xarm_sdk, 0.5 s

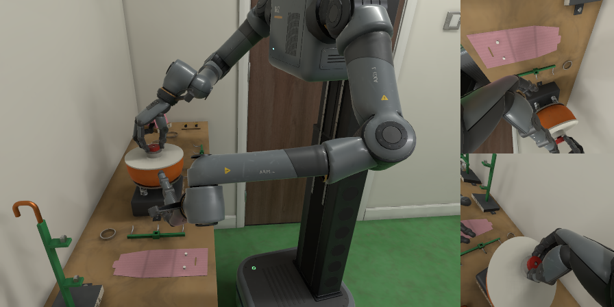R 528 0 208, -1 1 -100, 98 17 0, 26, tips 17 24 125, 25 68 126, 6 67 126, -13 40 66. L 510 187 151, 31 -95 10, 2 11 99, 96, tips 17 13 122, 29 -106 123, 6 -107 124, -18 -107 121. Base. Camera 505 837 579, -22 -87 -44, -97 25 0
right.set_servo_cartesian([528.1, 0.1, 208.4, -179.8, -0.5, 100.0])
right.set_gripper_position(232)
right.move_thumb(16.9, 24.4, 125.3)
right.move_index(25.3, 67.5, 125.9)
right.move_middle(5.6, 66.7, 125.6)
right.move_ring(-13.1, 40.1, 66.4)
left.set_servo_cartesian([510.3, 187.1, 151.0, 84.5, 3.0, 18.0])
left.set_gripper_position(850)
left.move_thumb(17.2, 12.9, 121.9)
left.move_index(29.1, -105.9, 123.4)
left.move_middle(5.6, -107.2, 124.4)
left.move_ring(-18.0, -106.6, 120.7)
base.move(0.0, 0.0, 0.0)

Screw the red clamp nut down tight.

right.set_servo_cartesian([527.1, 0.9, 207.1, -179.6, -0.4, 53.6])
right.set_gripper_position(99)
right.move_thumb(19.4, 33.5, 123.7)
right.move_index(24.5, 57.1, 121.7)
right.move_middle(5.6, 58.8, 121.5)
right.move_ring(-13.3, 39.8, 66.3)
left.set_servo_cartesian([510.2, 187.7, 150.9, 84.5, 3.0, 18.0])
left.move_thumb(17.6, 13.6, 121.2)
left.move_index(29.1, -106.0, 123.9)
left.move_middle(5.6, -106.9, 124.3)
left.move_ring(-18.1, -106.7, 120.7)
base.move(-0.1, 0.0, 0.0)
